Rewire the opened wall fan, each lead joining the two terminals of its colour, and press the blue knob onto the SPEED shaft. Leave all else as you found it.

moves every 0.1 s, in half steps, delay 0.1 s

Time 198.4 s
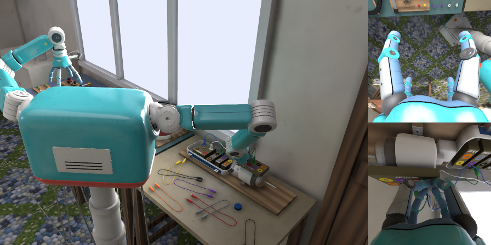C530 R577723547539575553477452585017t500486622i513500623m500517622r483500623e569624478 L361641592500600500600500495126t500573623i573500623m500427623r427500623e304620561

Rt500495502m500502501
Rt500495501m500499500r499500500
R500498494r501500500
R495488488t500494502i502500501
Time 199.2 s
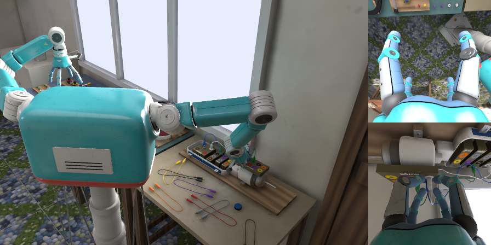C530 R572719542536576554482449584026t500479624i519500624m500519623r481500623e566611487 L361641592500600500600500495126t500573623i573500623m500427623r427500623e304620561

R431500464513524549500t500502499
R434512466513530559500t500498500i503500500m500503500r497500500
R438518468511534560500t500497500
R441522473509534560500r498500500
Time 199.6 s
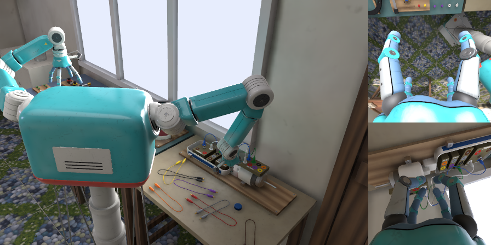C530 R557720535518581556516442580026t500480623i520500624m500520623r480500623e565608489 L361641592500600500600500495126t500573623i573500623m500427623r427500623e304620561

R443522477504534562500
R455520482500528552500
R468514488497520537500
R478510492498514527500e504518471
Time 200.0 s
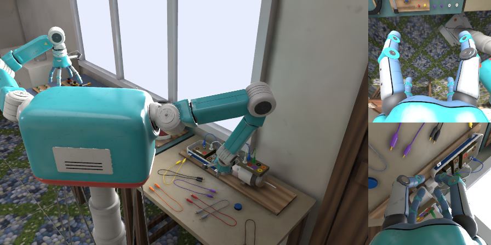C530 R546725531498583556554454570030t500478624i522500624m500522623r479500623e567613484 L361641592500600500600500495126t500573623i573500623m500427623r427500623e304620561

R481506491499514523500e502522454
R482506490499514520500e502526443
R481506491499514523500e500528439
R468512488494520537500e495548424
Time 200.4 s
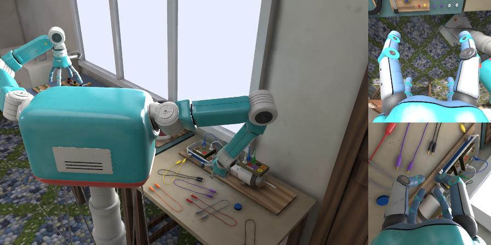C530 R541727529489583555568466565030t500478624i522500624m500522623r479500623e567618474 L361641592500600500600500495126t500573623i573500623m500427623r427500623e304620561

R455520482488526550500e490562417
R448524481484530558500
R446528480483532559500
R443534480479530558500
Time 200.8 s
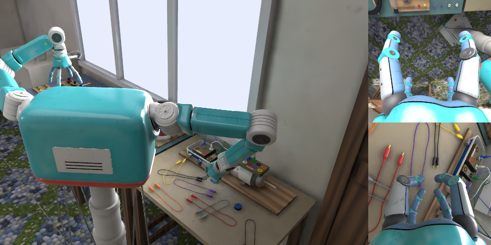C530 R531732525470580552586500550030t500478624i522500624m500522623r479500623e565630460 L361641592500600500600500495126t500573623i573500623m500427623r427500623e304620561

R442542479476528556500e501556508
R448552481472526550500e503560527
R458560485475522544500e504562535
R475552489485512527500e501552530
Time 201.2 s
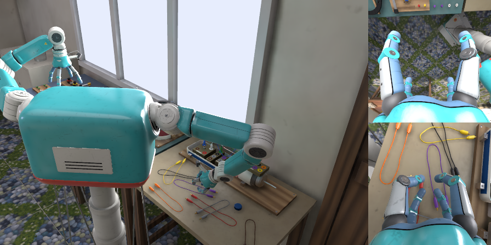C530 R519742521450573547586542528030t500478624i522500624m500522623r479500623e566643464 L361641592500600500600500495126t500573623i573500623m500427623r427500623e304620561

R491536495494504510500
R497518497
hold
R501500498
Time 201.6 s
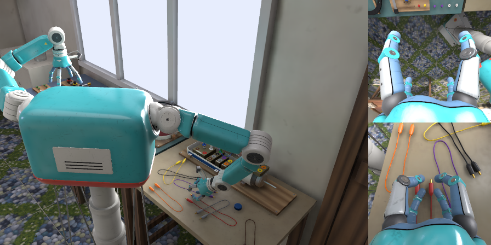C530 R517749520445570545583551523030t500478624i522500624m500522623r479500623e565648466 L361641592500600500600500495126t500573623i573500623m500427623r427500623e304620561

hold
hold
hold
R502506501
R502516501
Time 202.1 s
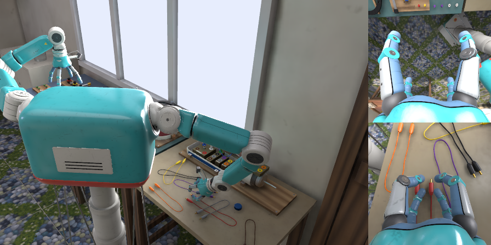C530 R517750520445571545583550523030t500478624i522500624m500522623r479500623e565649466 L361641592500600500600500495126t500573623i573500623m500427623r427500623e304620561

R502526501e497526513
R500530503e497526516
R502526501e497522513
R500516500e498514506
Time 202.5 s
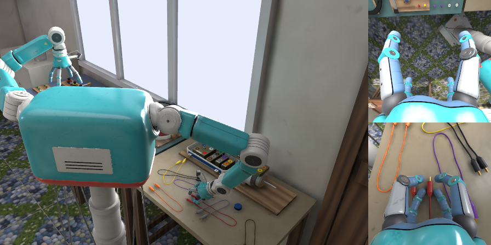C530 R517755521445570545583550523028t500478624i522500624m500519622r481500622e565653469 L361641592500600500600500495126t500573623i573500623m500427623r427500623e304619561

R501514498t500506499i494500499m500498501r503500501e497512503
R501510498i494500500e499508502
Rt500506499m500505502r495500502e498506499
Rt500505500i495500500m500506502
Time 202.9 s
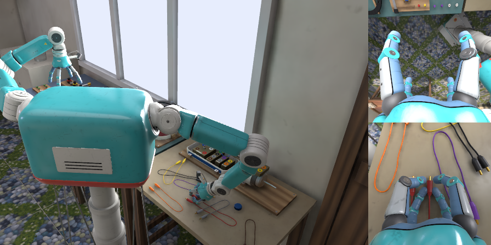C530 R518755521445570545583550523018t500483623i517500624m500515621r485500622e565653469 L361641592500600500600500495126t500573623i573500623m500427623r427500623e304620561

Ri494500500
Rt500504500i494500499
Rt500504500i494500499
Rt500504500i494500499
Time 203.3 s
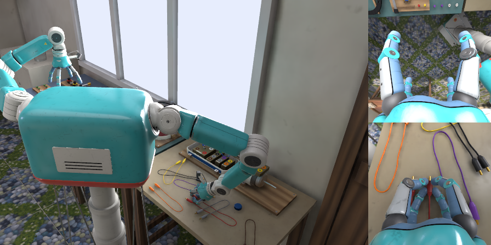C530 R517756521445570545583550523013t500488623i511500623m500515620r485500621e565654469 L361641592500600500600500495126t500573623i573500623m500427623r427500623e304620561

Rt500504500i495500500
Rt500504500i496500500
Rt500504500i495500500
Rt500505500i495500500
Ri498500499m500505502r496500502
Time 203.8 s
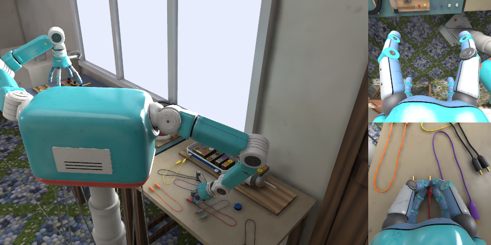C530 R517756521445570545584550523010t500492624i507500624m500515620r485500621e565654469 L361641592500600500600500495126t500573623i573500623m500427623r427500623e304620561

Rt500508495i487500492m500494498r506500498
Rt500520484i471500475m500477486r524500485
Rt500529472i460500456m500465470r536500469
Rt500529471i460500452m500464467r537500466
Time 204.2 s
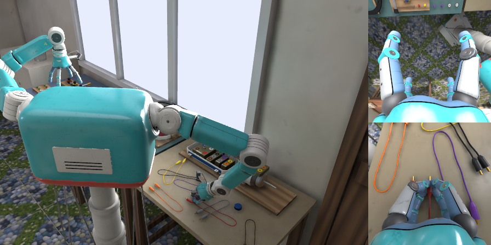C530 R517756521445570545583550523004t500496622i506500623m500513620r487500620e565654469 L361641592500600500600500495126t500573623i573500623m500427623r427500623e304620561

Rt500527474m500465468r536500466
Rt500526475i460500453
Rm500465467
hold
